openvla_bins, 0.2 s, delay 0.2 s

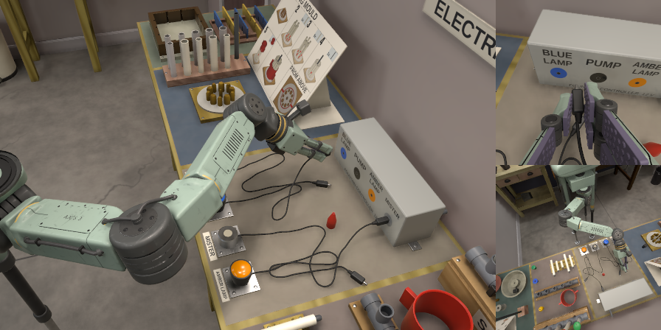R 174 -38 1056, 73 27 62, 38 60 -71, 13. Base. Camera 849, 1 -70 -71

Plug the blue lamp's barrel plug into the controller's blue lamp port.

142 132 149 128 133 133 0 128 128 128
